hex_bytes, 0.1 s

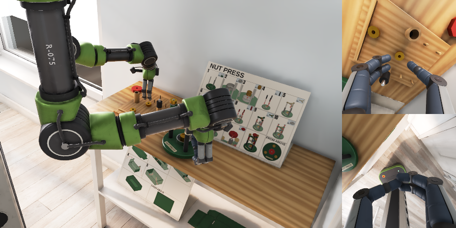R 117 593 677, 0 100 0, 26 0 -97, 0, tips 0 -4 128, 12 4 130, -12 5 130. L -57 695 1224, 0 100 -1, 15 1 99, 35, tips 0 26 146, 12 -25 147, -12 -26 147. Base. Camera 770, 4 55 84, 100 -7 0

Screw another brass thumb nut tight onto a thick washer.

800800800800800800FFF80080080080080080080080080080180280D7F87F97F8B92800800800800800800800800800800800800
